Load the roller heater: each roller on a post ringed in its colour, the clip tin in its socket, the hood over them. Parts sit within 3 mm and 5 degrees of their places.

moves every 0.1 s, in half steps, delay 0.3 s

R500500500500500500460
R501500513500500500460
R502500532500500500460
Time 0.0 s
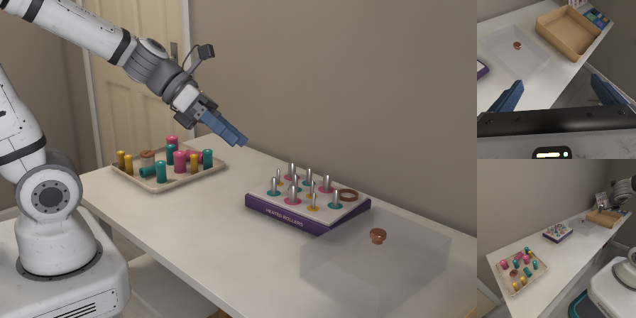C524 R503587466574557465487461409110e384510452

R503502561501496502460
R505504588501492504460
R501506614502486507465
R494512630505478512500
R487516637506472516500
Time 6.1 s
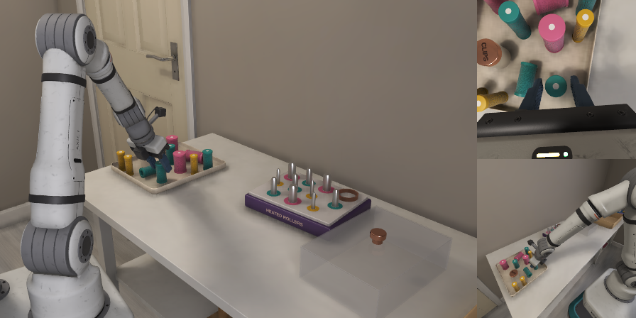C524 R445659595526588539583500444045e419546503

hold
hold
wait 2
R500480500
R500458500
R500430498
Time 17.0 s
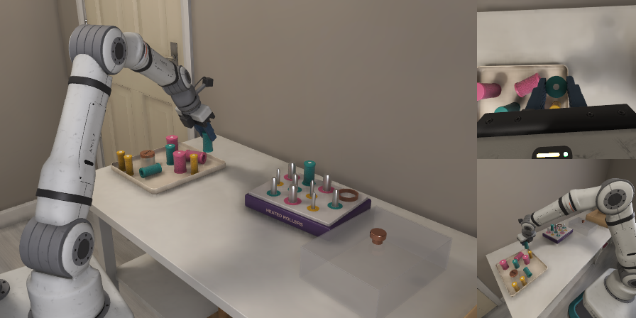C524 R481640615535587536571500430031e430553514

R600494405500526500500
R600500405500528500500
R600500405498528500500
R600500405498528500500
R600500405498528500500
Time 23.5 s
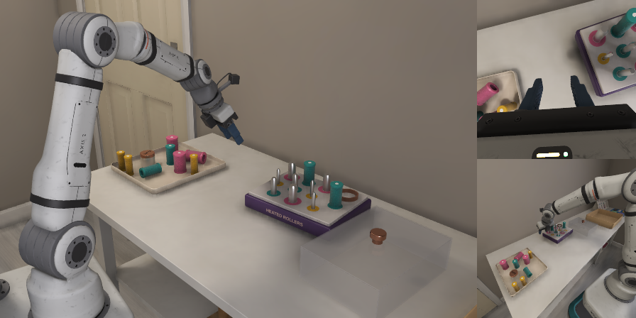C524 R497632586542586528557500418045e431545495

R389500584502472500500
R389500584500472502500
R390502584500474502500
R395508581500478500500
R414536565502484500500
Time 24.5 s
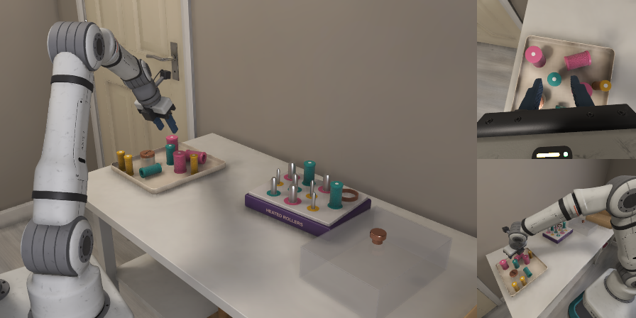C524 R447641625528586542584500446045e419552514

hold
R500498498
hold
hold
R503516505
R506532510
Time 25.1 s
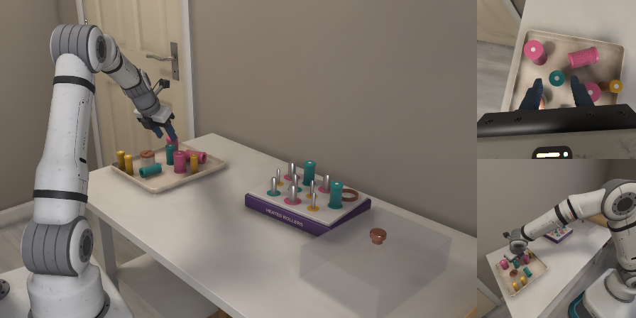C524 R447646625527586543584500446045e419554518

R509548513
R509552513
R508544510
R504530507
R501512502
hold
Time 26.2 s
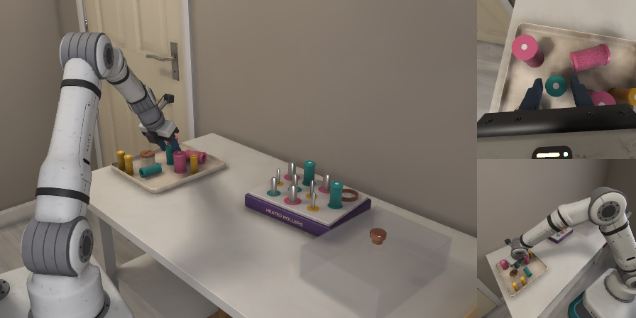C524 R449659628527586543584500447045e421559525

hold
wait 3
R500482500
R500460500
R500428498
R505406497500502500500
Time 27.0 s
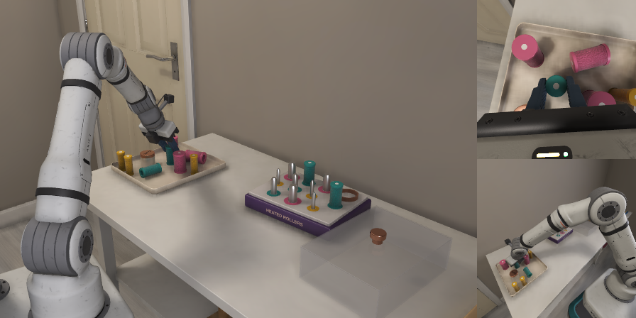C524 R449659628527586543584500447031e421559525

R520390486500506500500
R538390470500512500500
R566418449500518500500
R591452432500522500500
R606482421500526500500
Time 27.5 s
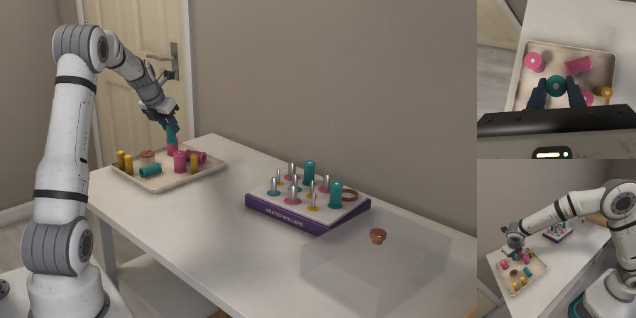C524 R451637626528586542583500444031e420554518

R609494418500528500500
R607500417500528500500
R609500418498526500500
R607500417498528500500
R607500417498528500500
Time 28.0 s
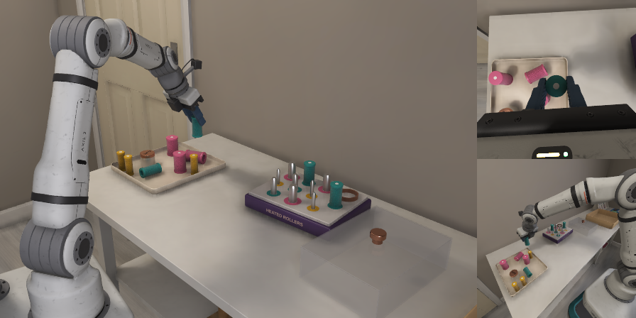C524 R475628608536586536569501428031e425547505

R607500417500528498500
R607500417500526498500
R607500417500526500500
R607500417498528500500
R607500419498526500500
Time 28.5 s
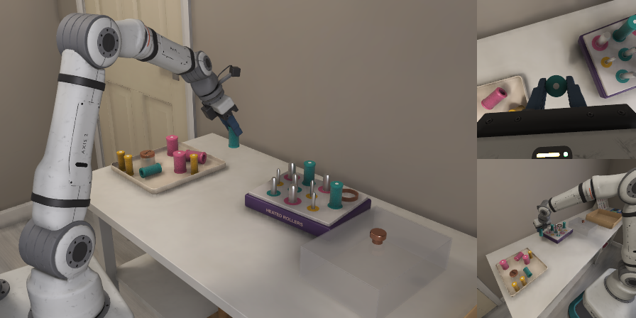C524 R503628587544586526550501413031e431546497

R604500421499522498500
R597506425500516498500
R584512434500510500500
R559520455
R535526476
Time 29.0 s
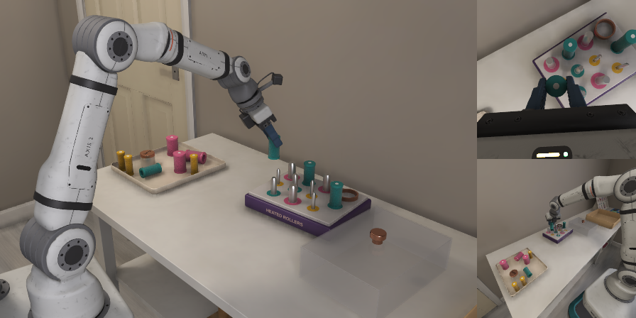C524 R527629567548586516532500405031e439546494

R513518491
R505506495
hold
hold
R500508502
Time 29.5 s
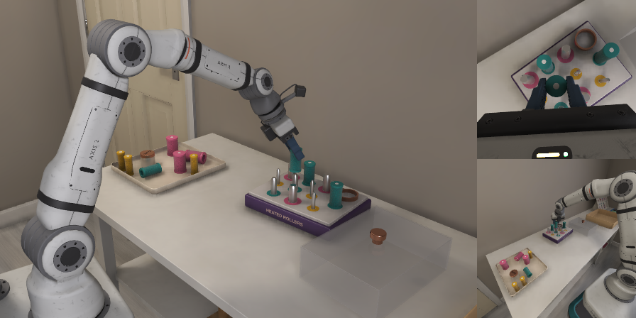C524 R541633557548587514528500404031e446548493

R499514504
R500520502
R500520500
R500528500
R500534500
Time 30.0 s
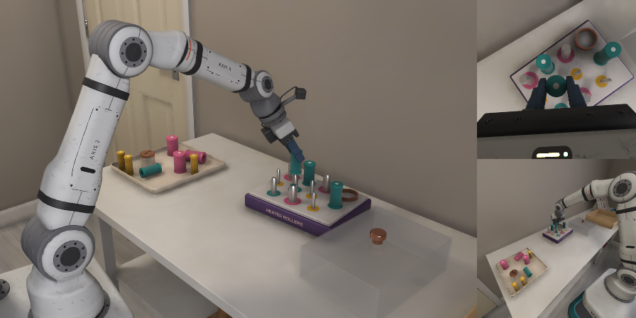C524 R541635557548586514528500404031e447549494

R498540500
R500538500
R500534500
R500524500
R498512500
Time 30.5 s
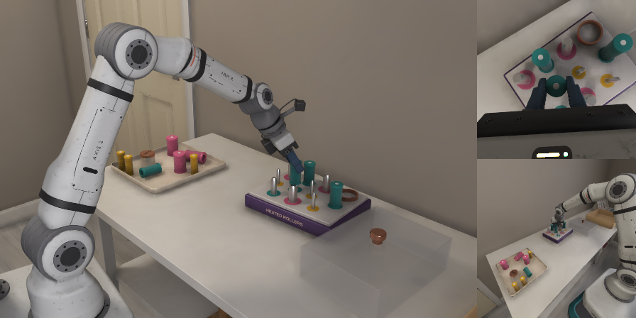C524 R541644557548586514528500404031e449550495

hold
hold
R500504500500500500510
R500504500500500500508
hold
hold
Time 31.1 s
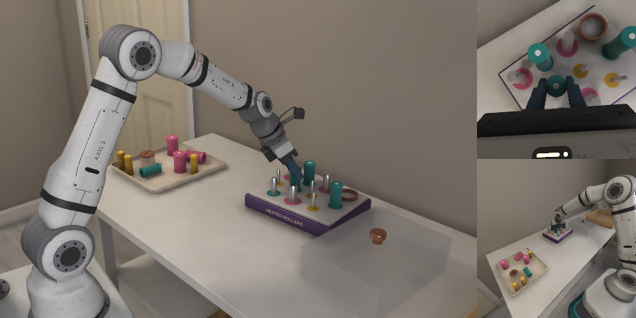C524 R541648557549586514528500404031e450551497

hold
hold
hold
R500484500
R500466500
R495444503
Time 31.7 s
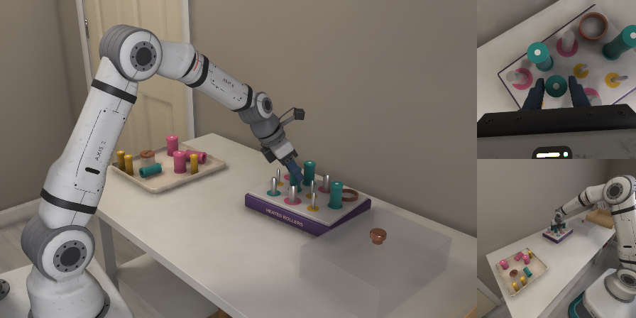C524 R541648557549586514528500404039e450552497

R487434511500500500514
R460440535500498500500
R431454561500494500500
R410476581500488500500
R404490587500482500500
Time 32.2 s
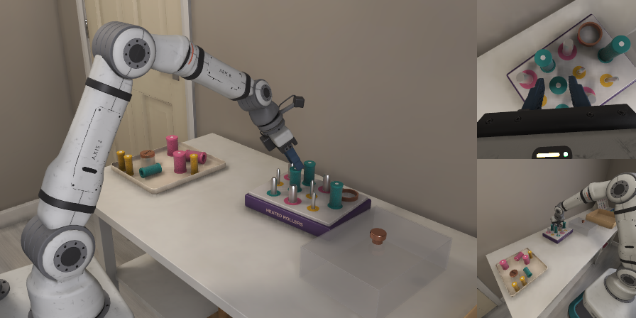C524 R541640558549586514528500404039e447549495

R402500589500476500500
R401500591502474500500
R402500589502474500500
R401500591502474500500
R399500590500474500500
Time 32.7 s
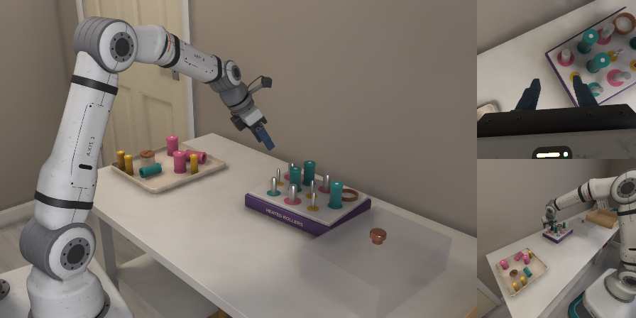C524 R519633578547586520539499408053e438547498

R399500590500474500500
R402500589502474500500
R402500589502472500500
R399498590502472499500
R399500590502474499500
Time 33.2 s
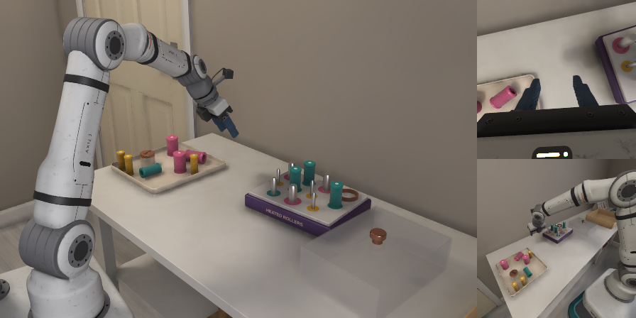C524 R493632601542586530559499419053e431549505

R400500588502474500500
R402500589502474500500
R402502589500476500500
R405510584500480500500
R424536566502486500500
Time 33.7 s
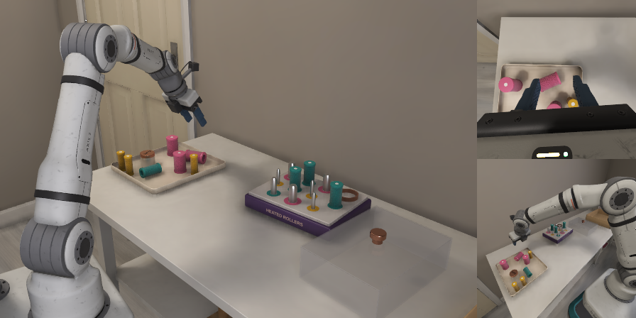C524 R468632624534585540577500436053e425553515

R450560545502492500500
R476566523
R492552508
R500526498
R502508499
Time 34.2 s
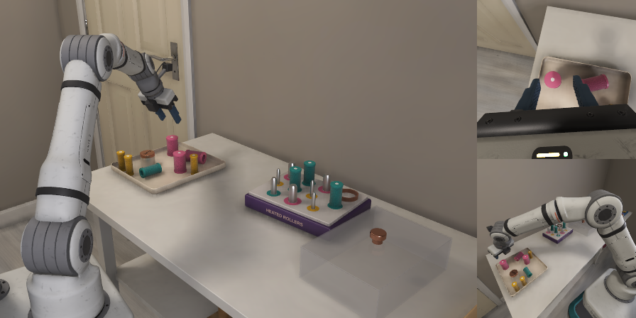C524 R448637642528585545585500448053e420562529

R500500500500498500500
hold
hold
R503514503
R506532508
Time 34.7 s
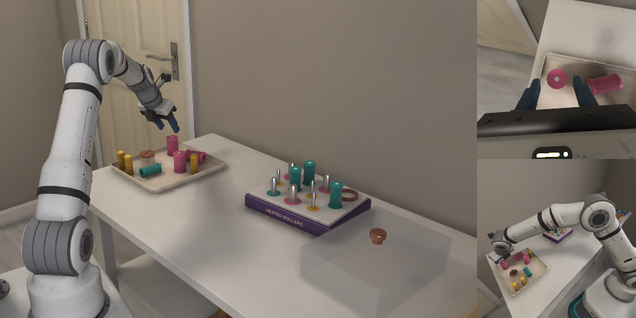C524 R446646644527585545586500448053e420564531

R509548513
R509552513
R508542510
R504530507
R501514504
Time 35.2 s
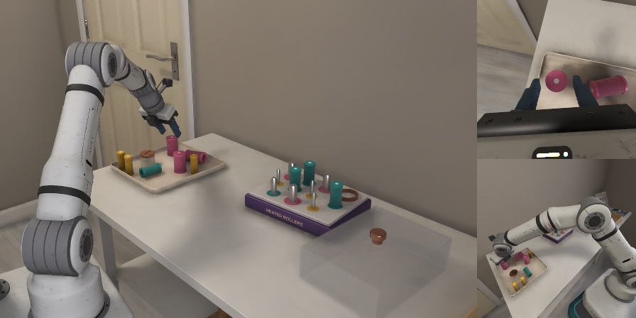C524 R447652646527585545586500449053e421566534

hold
hold
R500498500500500500481
hold
hold
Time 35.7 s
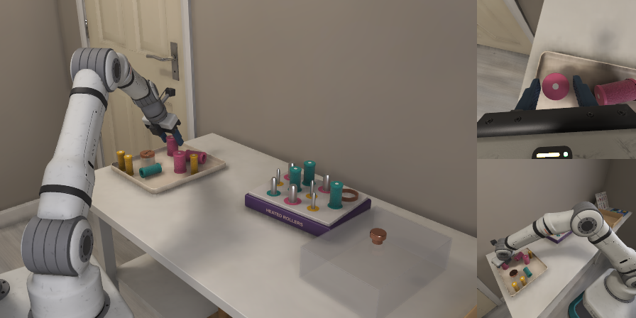C524 R448659647527585545586500449053e421570537

hold
hold
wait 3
R498480500
R500458498
R500426498
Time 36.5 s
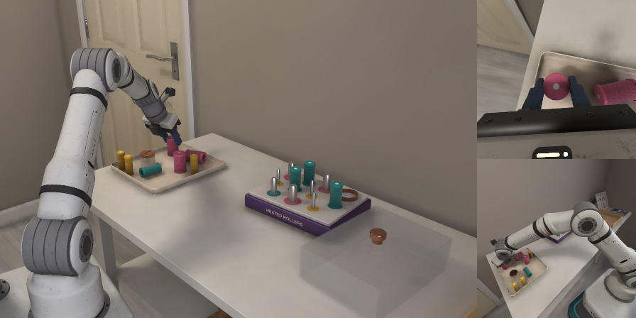C524 R448659647527585545586500449039e421570537

R505406497500502500500
R518390484500506500500
R541392469500512500500
R569418445500518500500
R594452431500522500500
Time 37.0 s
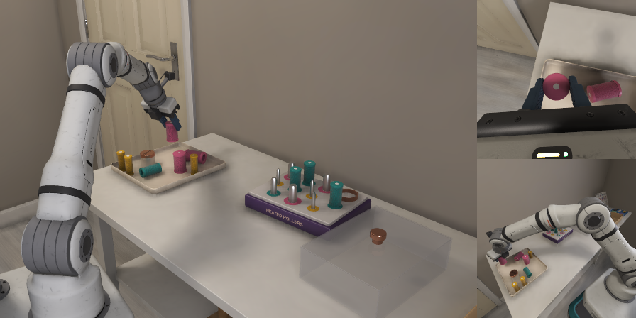C524 R449643647527585545586500448039e421566533

R607482419500526500500
R609494418500528500500
R607500417500530500500
R608500415500530500500
R608500415498530500500
